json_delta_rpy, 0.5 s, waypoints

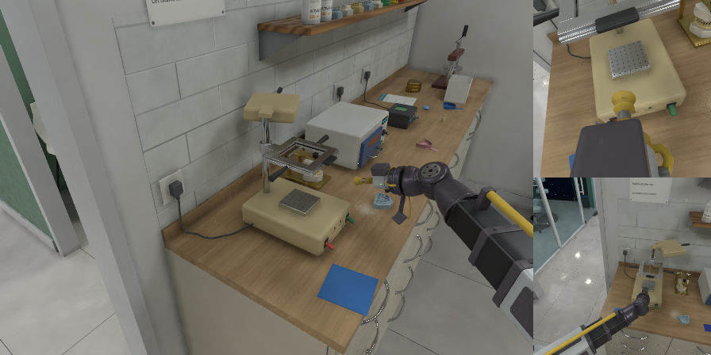R 486 605 235, 7 93 -37, 100 -8 0, 40. Camera -254 348 712, 69 50 -53, 59 -81 -1

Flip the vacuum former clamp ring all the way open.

{"arm": {"position": {"x": 20.9, "y": -5.5, "z": -14.3}, "rotation": {"roll": 3.6, "pitch": -0.7, "yaw": 4.0}}}
